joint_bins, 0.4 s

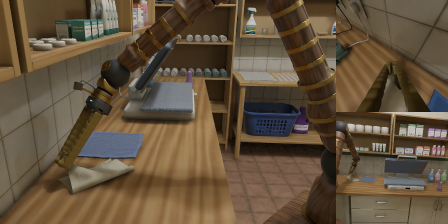R joints -45 24 106 55 33 -88, 571 752 984, 0 62 -78, 100 0 0, 1. Camera -241 1030 1415, 72 -62 -32, -65 -76 0

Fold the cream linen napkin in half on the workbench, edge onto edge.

127 139 123 116 124 137 0
